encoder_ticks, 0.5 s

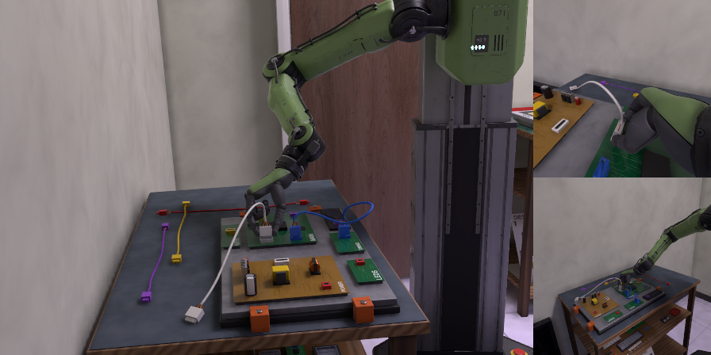R joints -34 66 110 -56 135, 396 -498 837, 50 7 -86, 23 -97 6, 9, tips 17 31 124, 15 65 125, 7 45 62, -11 43 56. Torso joints 711. Base. Camera 1527 -345 1271, -96 -12 -27, -11 99 -5
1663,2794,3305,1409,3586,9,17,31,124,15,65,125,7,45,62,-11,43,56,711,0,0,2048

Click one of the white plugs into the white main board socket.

1689,2762,3304,1379,3565,0,16,52,117,18,45,118,7,45,62,-11,43,56,710,0,0,2048
